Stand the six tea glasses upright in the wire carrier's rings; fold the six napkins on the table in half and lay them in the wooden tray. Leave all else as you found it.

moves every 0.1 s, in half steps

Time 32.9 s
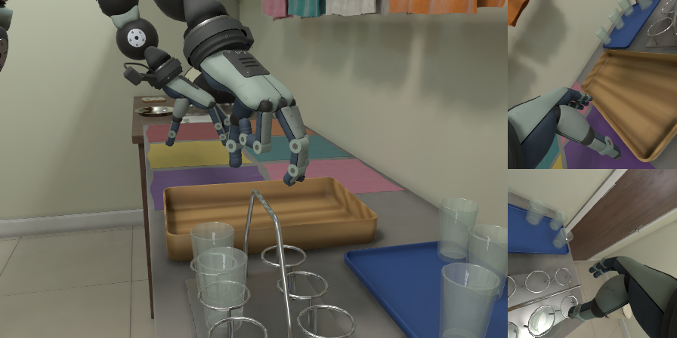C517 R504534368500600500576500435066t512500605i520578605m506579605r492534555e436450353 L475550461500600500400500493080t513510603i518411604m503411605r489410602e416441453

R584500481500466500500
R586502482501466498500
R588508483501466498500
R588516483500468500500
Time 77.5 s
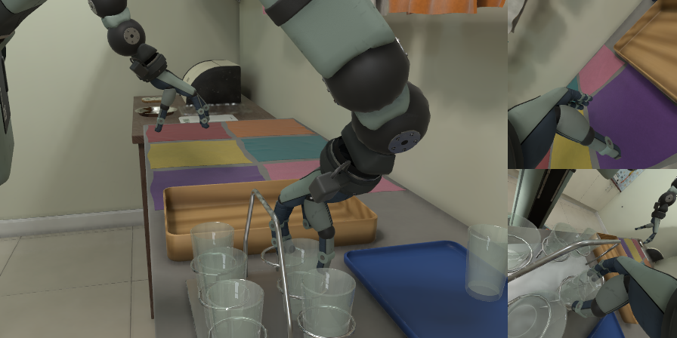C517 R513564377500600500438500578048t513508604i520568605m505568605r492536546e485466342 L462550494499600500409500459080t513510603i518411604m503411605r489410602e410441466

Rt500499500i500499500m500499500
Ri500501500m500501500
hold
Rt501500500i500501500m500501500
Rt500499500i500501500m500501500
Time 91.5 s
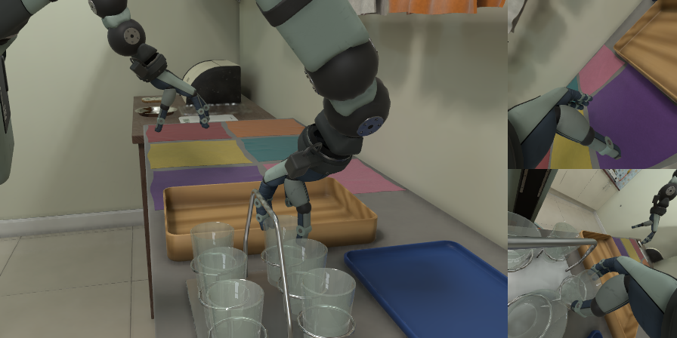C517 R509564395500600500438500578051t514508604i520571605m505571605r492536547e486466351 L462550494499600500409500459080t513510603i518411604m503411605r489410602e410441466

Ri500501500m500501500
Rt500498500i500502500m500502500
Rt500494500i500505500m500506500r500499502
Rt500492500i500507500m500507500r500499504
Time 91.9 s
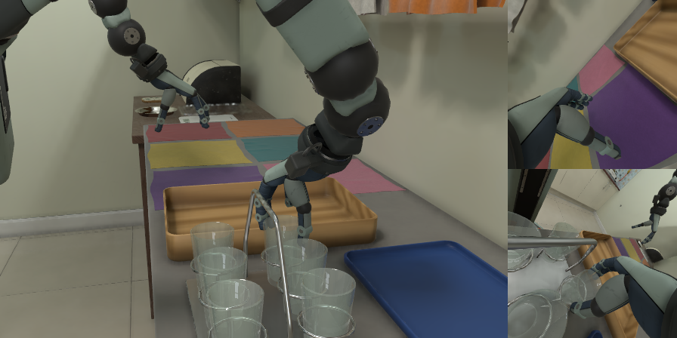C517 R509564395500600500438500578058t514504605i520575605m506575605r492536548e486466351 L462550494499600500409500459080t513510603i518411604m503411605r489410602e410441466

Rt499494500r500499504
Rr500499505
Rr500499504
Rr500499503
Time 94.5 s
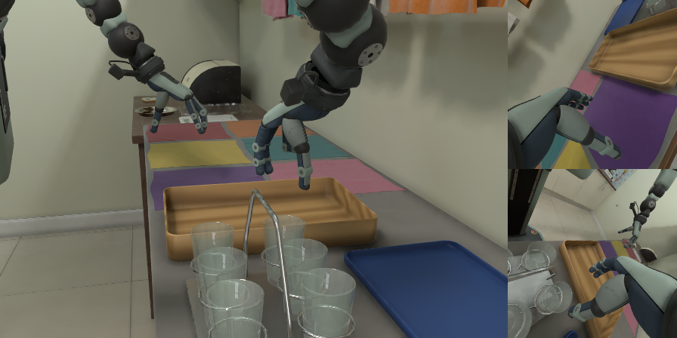C517 R509547400501600500439500580066t513500605i520578605m506578605r492533555e479457348 L460552493500600500400500505080t513510603i518411604m503411605r489410602e401445484

R498498541500508500500 L491504499500534500500
R497498543500506500500 L491504499500534500500
R496498545500506500500 L491504499500534500500
R497500543500508500500 L491504499500534500500
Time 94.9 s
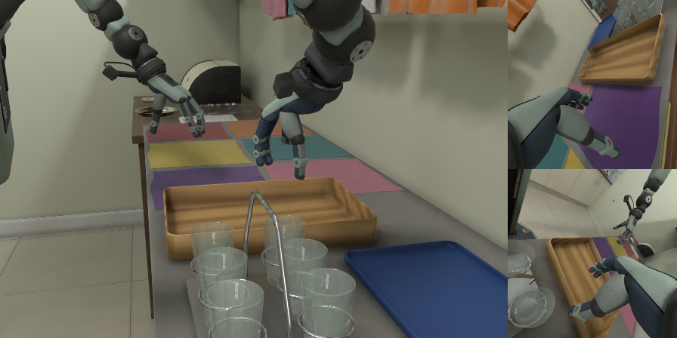C517 R508546410500600500444500583066t513500605i520578605m506578605r492533555e480458352 L458554493500600500406500534080t513510603i518411604m503411605r489410602e400447489

R498500541500508500500 L492502498500532500500
R499498544501508498500 L492502498501532498500
R496498545501508498500 L492504498500534500500
R495502546500508500500 L491504499500534500500
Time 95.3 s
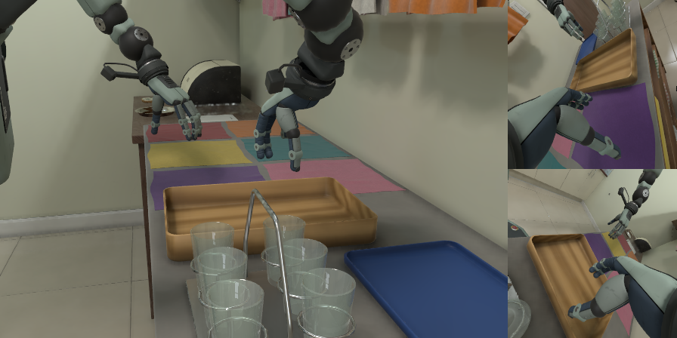C517 R508546420500600500449501586066t513500605i520578605m506578605r492533555e481459357 L457554493500600500417500556080t513510603i518411604m503411605r489410602e401450492

R497504552500508500500 L492504498500534500500
R495508558500508500500 L492504498500534500500
R492510563501508498500 L494504499500534500500
R491514569501508498500 L491504499500534500500
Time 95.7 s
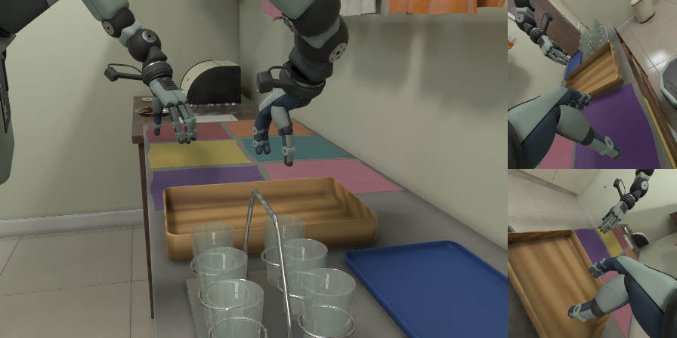C517 R507549433501600499455501589066t513500605i520578605m506578605r492533555e482462365 L455556493500600500434500575080t513510603i518411604m503411605r489410602e403452494

R489518575503510499500 L492504498500534500500
R487520579502510501500 L492504498500534500500
R487520579500510500500 L492504498500534500500
R489520580501510498500 L492504498500534500500
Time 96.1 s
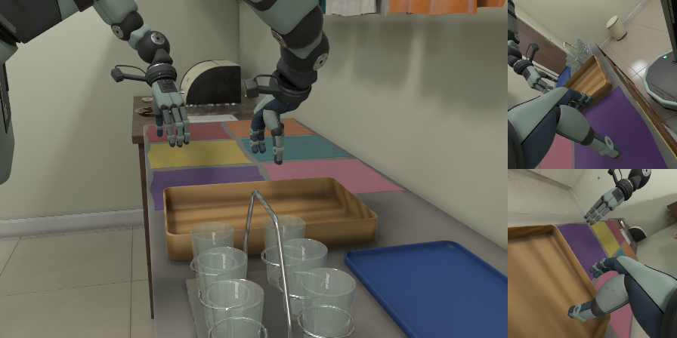C517 R505553451500600499461501592066t513500605i520578605m506578605r492533555e483468376 L454557493500600500456500590080t513510603i518411604m503411605r489410602e407455495

R487520579501510498500 L492504498500532500500
R488516570501508498500 L493502496500528500500
R490512559501506498500 L495502497500526500500
R493510542503506499500 L495502497502520501500
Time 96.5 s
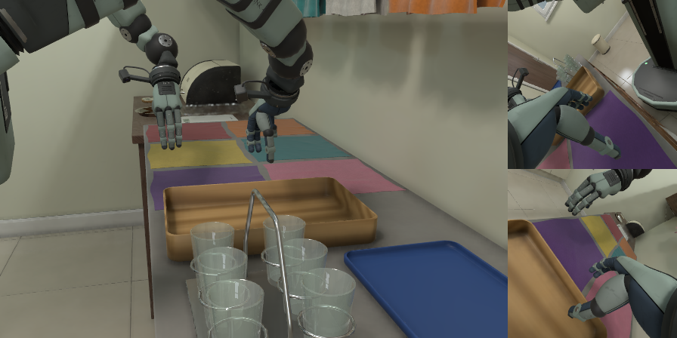C517 R502557466501600499466501594066t513500605i520578605m506578605r492533555e482474387 L453558493500600500475501597080t513510603i518411604m503411605r489410602e411456495

R494508529502504501500 L497500498502514501500
R498504515
R497500505 L498498496500502500500
R498498499501502498500
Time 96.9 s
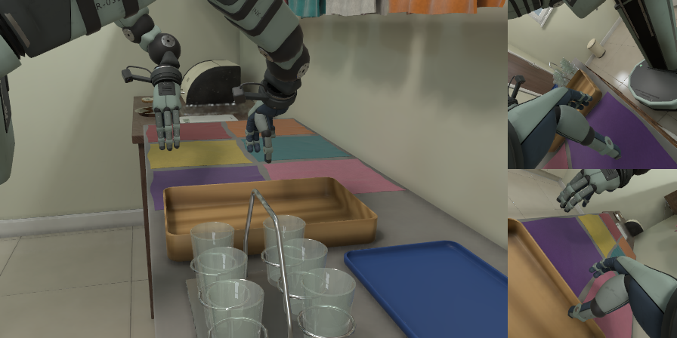C517 R502558469500600500468500595066t513500605i520578605m506578605r492533555e481477390 L452558493500600500480500598080t513510603i518411604m503411605r489410602e413457494

hold
R500498496500500500500
hold
hold
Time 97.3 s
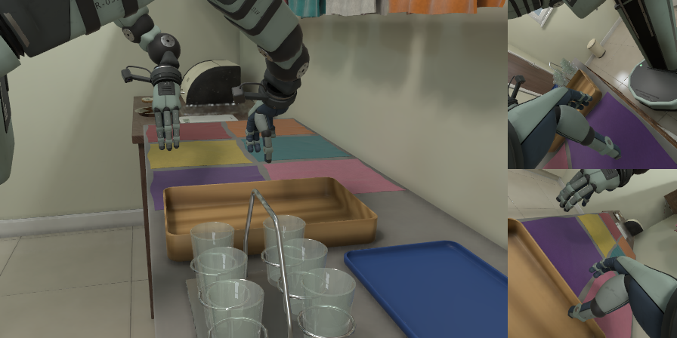C517 R502558469500600500468500595066t513500605i520578605m506578605r492533555e481477390 L452558493500600500480500598080t513510603i518411604m503411605r489410602e413457494

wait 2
R498498496
R499498495 L498498496
hold
R500498496 L498498496
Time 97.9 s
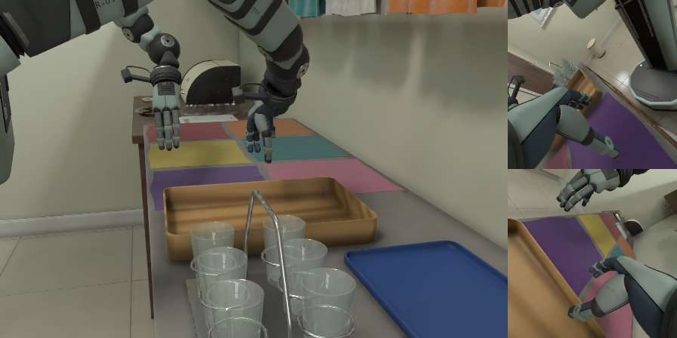C517 R502558469500600500468500595066t513500605i520578605m506578605r492533555e481477390 L452558493500600500480500598080t513510603i518411604m503411605r489410602e413457494

hold
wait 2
Rt500498500i499503501m500502500r500500503
Rt500494500i498506500m499505500r499499516
Rt500491499i498508499m498508500r498517539
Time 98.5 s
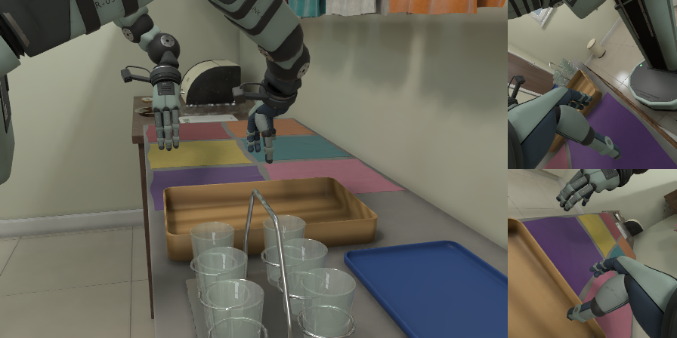C517 R502558469500600500468500595071t513498605i519582606m505580605r492532560e481477390 L452558493500600500480500598080t513510603i518411604m503411605r489410602e413457494

Rt500492499i498507499m498509500r497546543
Rt500495499r499550529
Rr500536508
Rr500519499
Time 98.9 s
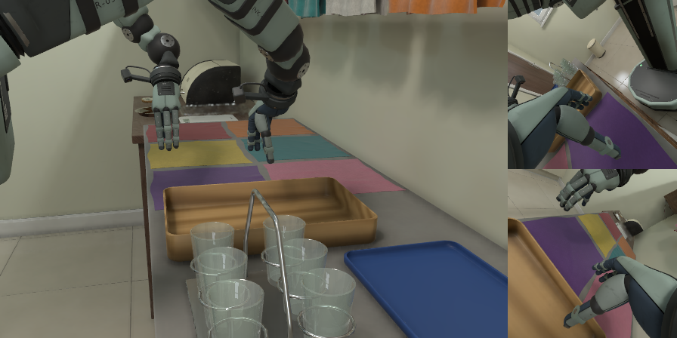C517 R502558469500600500468500595081t513490603i518589604m503589605r490582603e481477390 L452558493500600500480500598080t513510603i518411604m503411605r489410602e413457494

Rr500510498
hold
L499498495 B500501500
L500498493 B500502499
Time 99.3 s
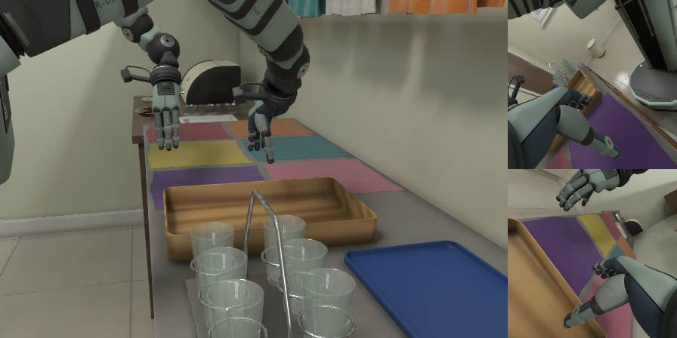C517 R502558469500600500468500595081t513490603i518589604m503589605r490590602e481477390 L452558493500600500480500598080t513510603i518411604m503411605r489410602e413457494

L501498491 B500504499
L499498490 B501505498
L497498489 B501506498
L499500486501498498500 B501507498
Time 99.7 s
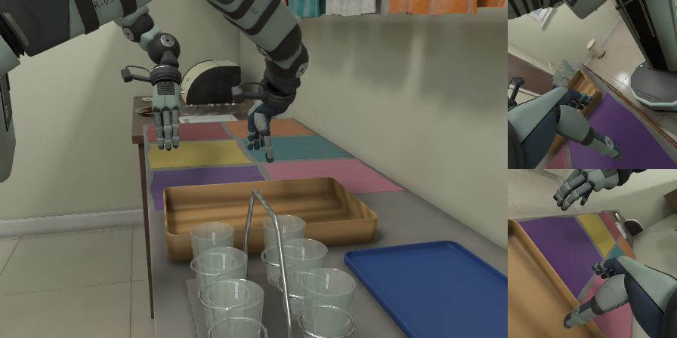C517 R502558470500600500469500595081t513490603i518589604m503589605r490590602e481477391 L452558493500600500480500598080t513510603i518411604m503411605r489410602e413456495

L501500482 B501508497
L500498481500498500500 B501510496
L500498481 B501511496
L499498478 B502512496
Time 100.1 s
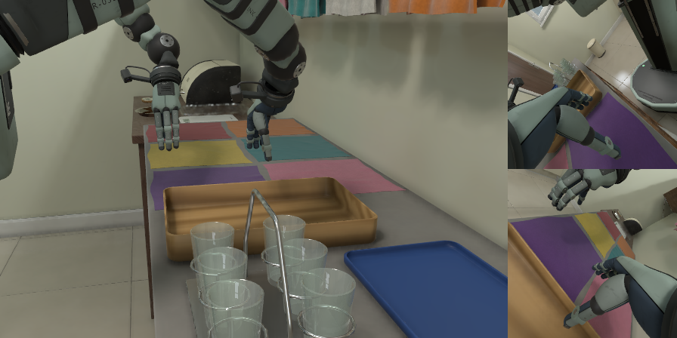C517 R502558473500600500470500595081t513490603i518589604m503589605r490590602e480477394 L452558493500600500480500598080t513510603i518411604m503411605r489410602e413455497

L500498477500498500500 B502512496
L503498476 B502513496
L499498474500498500500 B501514495
L499498474 B501515495
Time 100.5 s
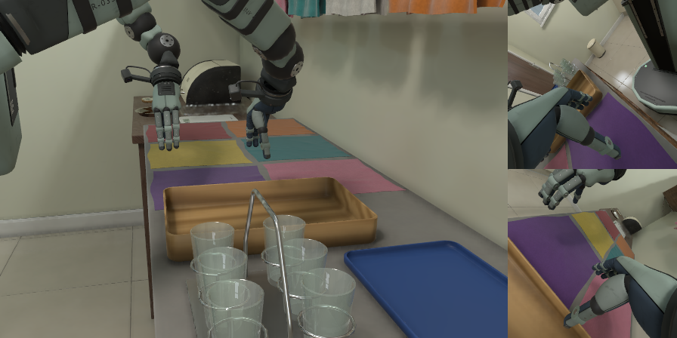C517 R501558477500600500471500596081t513490603i518589604m503589605r490590602e478477399 L453558492500600500480500598080t513510603i518411604m503411605r489410602e414454500

L499498474500498500500 B502515495
L499500471500498500500 B502516494
L502500471500498500500 B502517494
L502498471500498500500 B502517494
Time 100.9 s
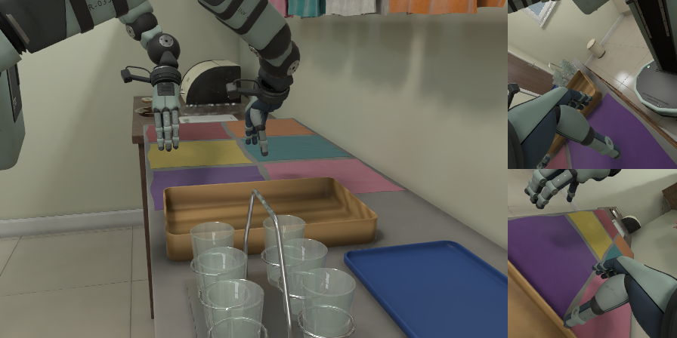C517 R500558482500600500473500596081t513490603i518589604m503589605r490590602e476477404 L453558492500600500480500598080t513510603i518411604m503411605r489410602e414453504

L500498469500498500500 B502516494
L500498469500498500500 B502517494
L501498468500496500500 B502517494
L502498471 B502517494
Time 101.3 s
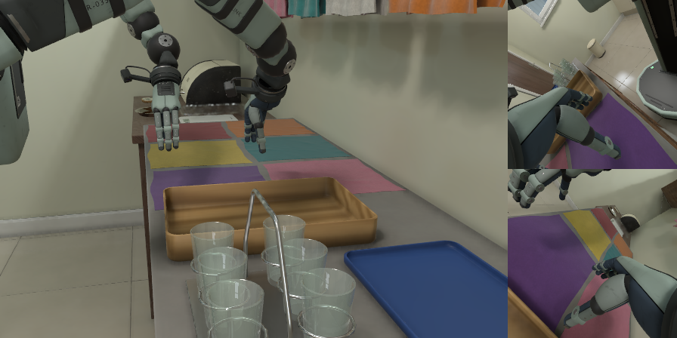C517 R500558487500600500474500597081t513490603i518589604m503589605r490590602e474477409 L453558492500600500480500598080t513510603i518411604m503411605r489410602e415452508

L501500472500498500500 B502517495
L502498471 B502516495
L499498471500498500500 B502516494
L499498471 B502516494
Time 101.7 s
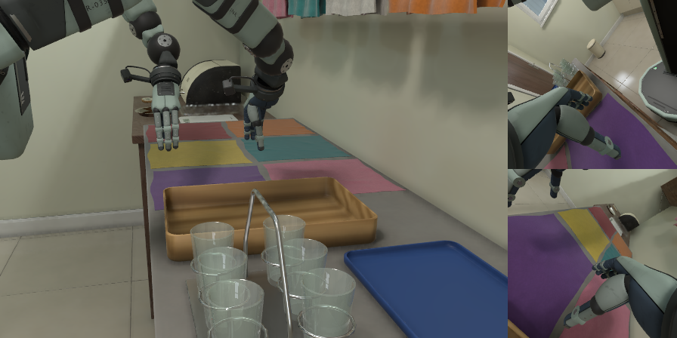C517 R499558492500600500476500597081t513490603i518589604m503589605r490590602e472477415 L453558492500600500480500598080t513510603i518411604m503411605r489410602e415451512

L499500474500498500500 B502515495
L500500477 B502514495
L499498474500498500500 B502513495
L501498475 B502513496
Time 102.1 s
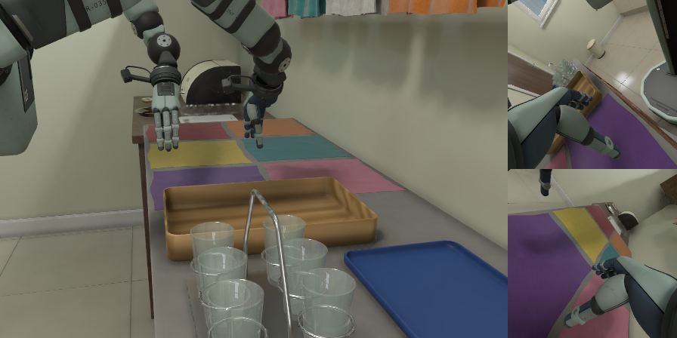C517 R499558496500600500477500597081t513490603i518589604m503589605r490590602e471477419 L453558492500600500480500598080t513510603i518411604m503411605r489410602e416450515

L499498478500498500500 B502512496
L500500481 B501511496
L499500483500498500500 B501509497
L499498483 B501508497
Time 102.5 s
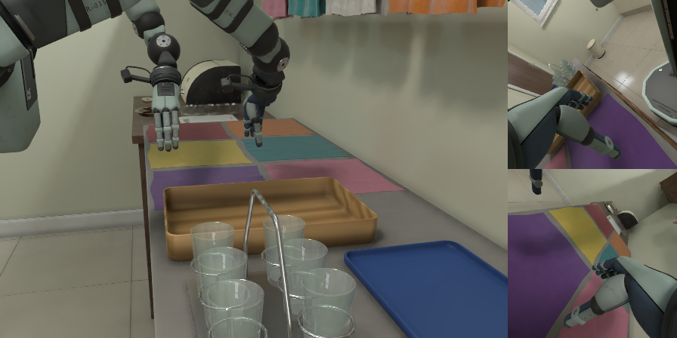C517 R499558499500600500478500598081t513490603i518589604m503589605r490590602e470477423 L453558492500600500480500598080t513510603i518411604m503411605r489410602e417450518

L500498484 B501508497
L501500487 B501507498
L498500492 B501505499
L497498493 B500503499
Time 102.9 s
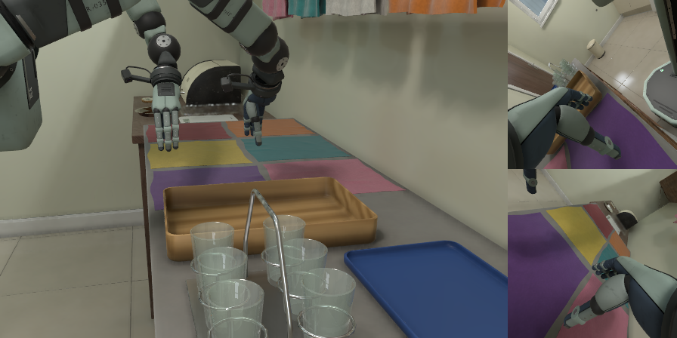C517 R499558501500600500479500598081t513490603i518589604m503589605r490590602e469477425 L453558492500600500480500598080t513510603i518411604m503411605r489410602e418450519

L500498493 B500502499
L500498493501498498500
hold
hold
hold
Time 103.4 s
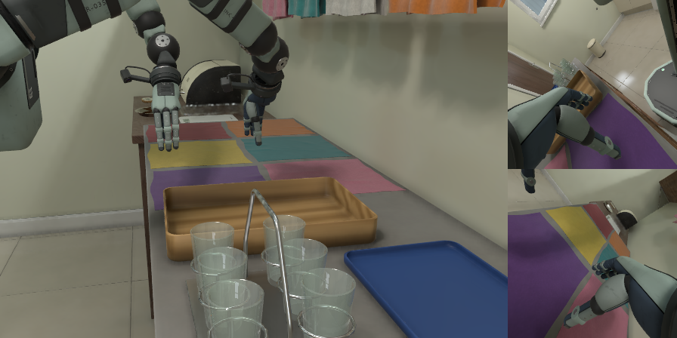C517 R499558501500600500479500598081t513490603i518589604m503589605r490590602e469477426 L453558492500600500480500598080t513510603i518411604m503411605r489410602e418450519

R498504499t500502501i500498501m500498500r500497500 L498504499t500498501i500502501m500502500r500503500
R497510498t500505501i500494501m500494500r500493500 L497510501t500495501i500506501m500506500r500506500
R497518498t500509501i500491501m500491500r500491500 L496518502t500491501i500509501m500509500r500509500
R496524500t500511501i500490500m500490500r500490500 L496524502t500490500i500510500m500511500r500510500
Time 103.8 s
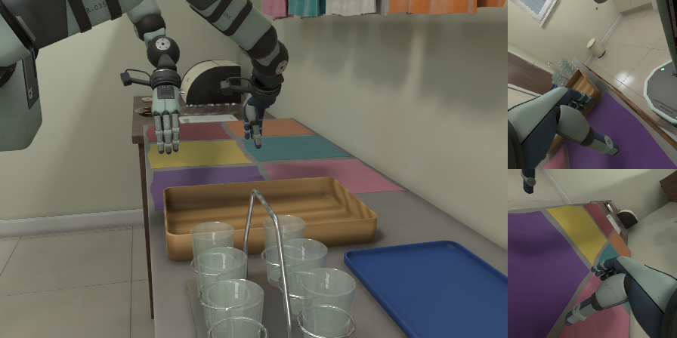C517 R499559501500600500479500598080t513492604i517584605m503585605r490585602e469478426 L453559492500600500479500598079t513507604i518416605m503414605r490414602e419451520

R497530501t500509501i500490500m500490500r500494500 L495530504t500489500i500510500m500511500r500510500
R497534501t500506499i500496500m500495500r500494500 L497534505t500495500i500502500m500501500r500506500
R495538501t500504499i500497500m500495500r500495500 L497538505t500485500i500508500m500505500r500504500
R495538501t500499500i500497500m500498500 L495538504t500498500i500502500m500503500
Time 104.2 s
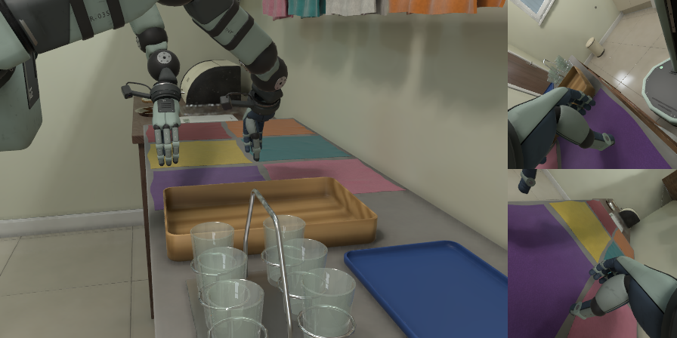C517 R498568502500600500479500598058t513504605i517574605m504575605r490575602e471483428 L452567493500600500480500598056t513494605i518426606m503424605r490425602e424456522

R496538500t500499500i500499500m500499500r500499500 L493538503t500492500i500504500
R498536499t500502500i500499500m500499500r500499500 L496536502t500504500i500499500
R498532499t500504500i500498500m500498500 L498532499
R497526498t500509500i500495500m500497500 L499526497
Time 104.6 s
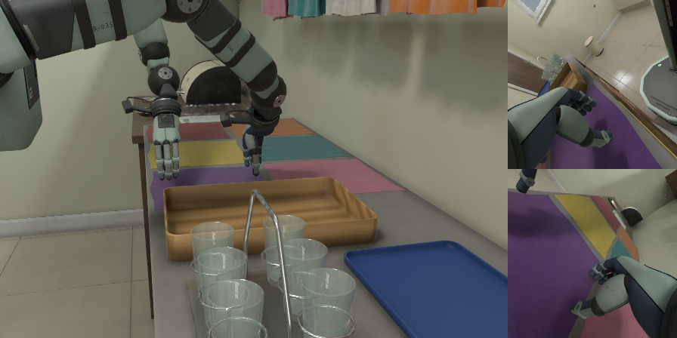C517 R498576502500600500479500598055t513505605i517572605m504573605r490573602e472488429 L452576494500600500480500598051t513492605i518428606m504427605r490426602e429462524

R497518498t500499500i500501500m499500500 L499520497
R499514497t500499499i500502500m500501500 L498514499
R499506497
hold
